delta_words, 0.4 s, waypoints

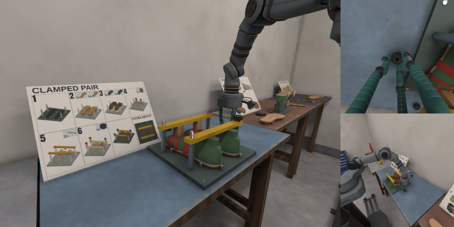R 273 290 708, 0 100 0, 5 0 -100, 35. Base. Camera 311, 0 26 97, 100 0 0

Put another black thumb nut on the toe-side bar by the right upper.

R up 2 tipaway 0 close 9 B500500500
